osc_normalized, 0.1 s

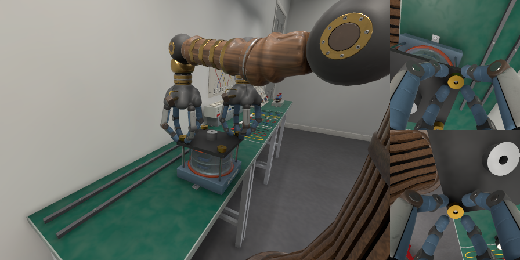R 357 -74 970, -1 0 -100, 57 -82 0, 39, tips 0 -29 179, 30 0 179, 0 29 178, -29 0 179. L 507 79 971, 0 0 -100, 46 89 0, 37, tips 0 29 178, 29 0 178, -1 -28 178, -28 0 178. Camera 155 545 1205, 51 -79 -34, -84 -55 1

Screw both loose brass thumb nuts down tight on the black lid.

[0.001, 0.002, 0.001, -0.001, 0.000, 0.300, 0.59, 0.000, 0.000, 0.000, 0.000, 0.000, 0.000, 0.000, 0.000, 0.000, 0.000, 0.000, 0.000, 0.000, 0.000, 0.000, 0.000, 0.000, 0.281, 0.59, 0.000, 0.000, 0.000, 0.000, 0.000, 0.000, 0.000, 0.000, 0.000, 0.000, 0.000, 0.000]
